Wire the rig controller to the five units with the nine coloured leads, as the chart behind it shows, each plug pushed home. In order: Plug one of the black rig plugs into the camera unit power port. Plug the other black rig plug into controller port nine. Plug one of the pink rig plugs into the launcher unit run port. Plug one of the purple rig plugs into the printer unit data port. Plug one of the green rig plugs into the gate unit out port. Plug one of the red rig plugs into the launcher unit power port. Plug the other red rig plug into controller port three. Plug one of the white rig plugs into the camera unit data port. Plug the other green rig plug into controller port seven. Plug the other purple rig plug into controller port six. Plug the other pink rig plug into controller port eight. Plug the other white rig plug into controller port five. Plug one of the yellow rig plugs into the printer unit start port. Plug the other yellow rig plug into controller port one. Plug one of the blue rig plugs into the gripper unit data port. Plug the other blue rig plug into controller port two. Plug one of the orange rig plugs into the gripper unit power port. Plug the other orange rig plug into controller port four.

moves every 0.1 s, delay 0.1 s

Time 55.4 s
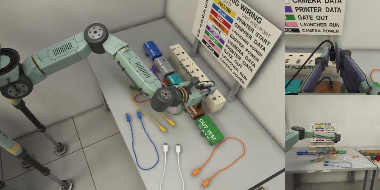C555 R575682384586527544546500411013e459646421

R529528512504501493500
R526515513502501497500
R521508511
R511503507
hold
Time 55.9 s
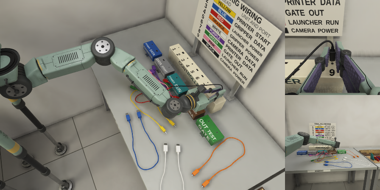C555 R587692389589515544545500410013e463658414

hold
R500501500
R501502500
R500504499
R500507499
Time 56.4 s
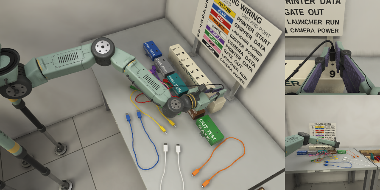C555 R588692389589515544544500410013e463658414

R500509499
R500509500
R500508500
R500510500500501500500
R500513500
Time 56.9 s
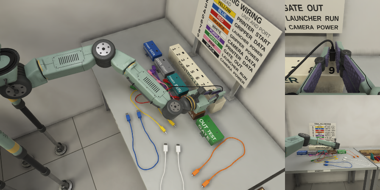C555 R587695389589514544544500410013e464661414

R501516501
R501516501
R501515501499500503500
R501510501
R501505501
